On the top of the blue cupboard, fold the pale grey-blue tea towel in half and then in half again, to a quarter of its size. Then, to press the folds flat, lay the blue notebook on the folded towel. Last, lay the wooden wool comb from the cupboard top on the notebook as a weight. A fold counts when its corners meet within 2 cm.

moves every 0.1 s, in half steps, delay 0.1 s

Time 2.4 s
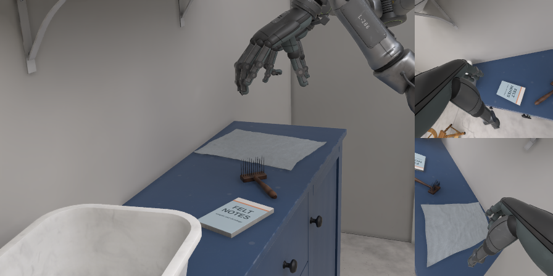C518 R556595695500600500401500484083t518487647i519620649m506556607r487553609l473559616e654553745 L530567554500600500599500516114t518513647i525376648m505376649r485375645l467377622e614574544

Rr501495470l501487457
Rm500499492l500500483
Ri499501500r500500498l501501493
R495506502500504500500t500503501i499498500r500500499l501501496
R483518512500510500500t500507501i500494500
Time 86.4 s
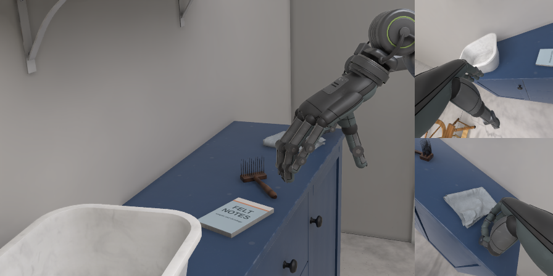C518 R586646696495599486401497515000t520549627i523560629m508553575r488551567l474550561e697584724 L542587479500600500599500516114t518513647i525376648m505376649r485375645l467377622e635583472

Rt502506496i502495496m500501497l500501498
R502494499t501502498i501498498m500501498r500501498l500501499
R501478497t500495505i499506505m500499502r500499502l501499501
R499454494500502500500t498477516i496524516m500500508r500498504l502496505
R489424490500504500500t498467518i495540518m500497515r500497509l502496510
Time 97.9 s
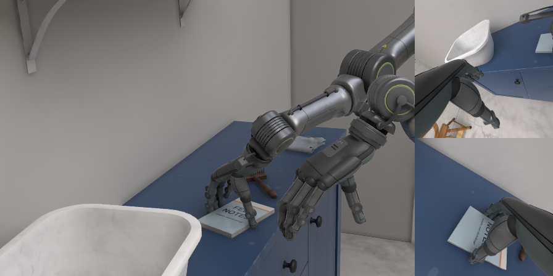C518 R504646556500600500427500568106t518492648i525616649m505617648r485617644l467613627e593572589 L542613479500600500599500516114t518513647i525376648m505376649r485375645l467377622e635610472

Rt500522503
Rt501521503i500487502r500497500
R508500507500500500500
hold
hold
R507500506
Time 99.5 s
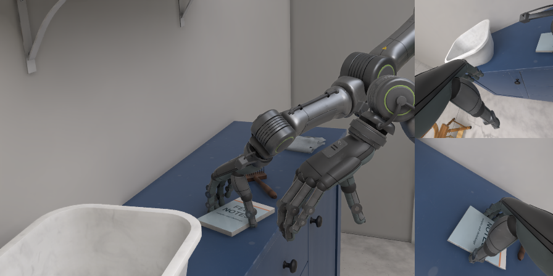C518 R505644556500600500427500568105t518493648i525616649m505616649r485616645l467612628e593575590 L542613479500600500599500516114t518513647i525376648m505376649r485375645l467377622e635610472

R510440507
R508452507
R504470505
hold
hold
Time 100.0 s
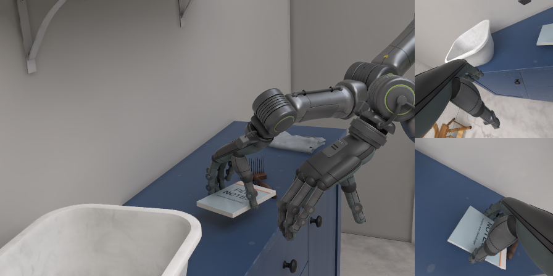C518 R506633557500600500427500568105t517493648i525616650m505616649r485616645l467612628e595580592 L542613479500600500599500516114t518513647i525376648m505376649r485375645l467377622e635610472

hold
R505488522497496499500
R506478543496490500500
R508472567494486501500
R509466579493482499500
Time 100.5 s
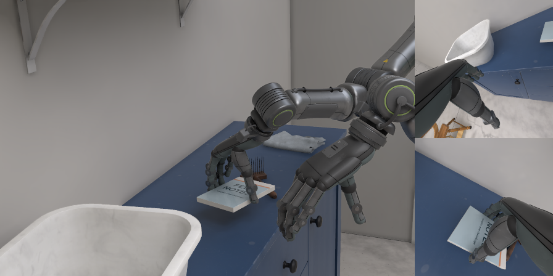C518 R506631561500600498425501566105t517493648i525616650m505616649r485616645l467612628e596584594 L542613479500600500599500516114t518513647i525376648m505376649r485375645l467377622e635610472

R510462590493480499500
R509456603493476499500
R511454613491474500500
R513454621491472500500
R518458623491472500500
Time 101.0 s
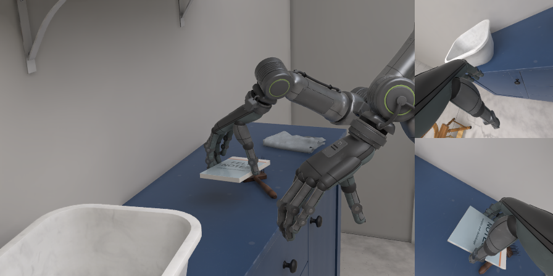C518 R508622584501600492414505550105t517493648i525616650m505616649r485616645l467612628e600602612 L542613479500600500599500516114t518513647i525376648m505376649r485375645l467377622e636610472

R521462624492472501500
R523468625493470503500
R528474626495468504500
R532482624496468506500
R536488624497468508500
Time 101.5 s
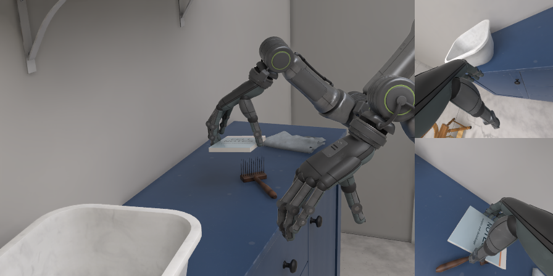C518 R513616611501599487404504529105t517493648i525616650m505616649r485616645l467612628e601612639 L542613479500600500599500516114t518513647i525376648m505376649r485375645l467377622e636610472

R538492623498468510500
R542496624498466510500
R546498622499466512500
R551498619499464512500
R557498617499462513500
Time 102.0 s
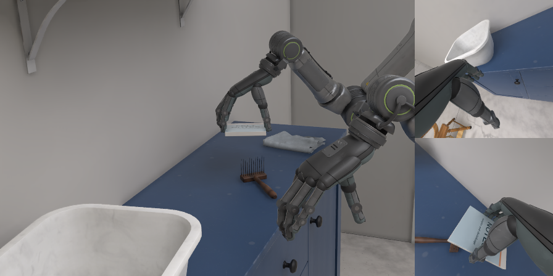C518 R521615637495599486400496503105t517493648i525616650m505616649r485616645l467612628e610616675 L542613479500600500599500516114t518513647i525376648m505376649r485375645l467377622e636610472

R562498614502460514500
R569498609502460514500t501522503i499488501m500493500r501497500
R574498605503458516500
R575498598502458514500
R577502593504458514500
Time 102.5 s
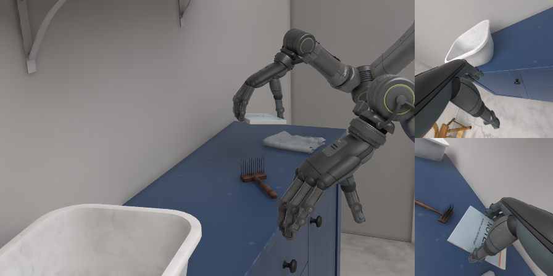C518 R536615660488598486405485471105t518493648i525615649m505616649r486616645l467612628e630606716 L542613479500600500599500516114t518513647i525376648m505376649r485375645l467377622e636610472

R580504585504458514500r500496501
R581506578504456514500
R583508568501456513500
R584512561503456512500t499522503r500498500
R585516554502458510500
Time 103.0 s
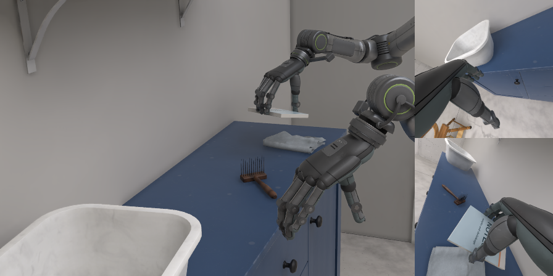C518 R553617676483597485422477441105t518493648i525615649m505616649r485616645l467612628e654584743 L542613479500600500599500516114t518513647i525376648m505376649r485375645l467377622e635610472

R586518549502458510500
R580526545502460510500
R566544539501466508500
R548556529502476505500
R529558516501486502500
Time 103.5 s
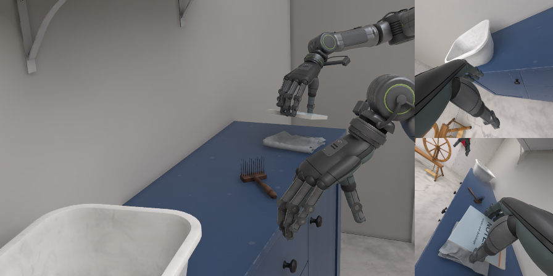C518 R569625685481596482444474422105t518493648i525615649m505616649r485616645l467612628e668572751 L542613479500600500599500516114t518513647i525376648m505376649r485375645l467377622e635610472

R514544507
R505524502
hold
hold
hold
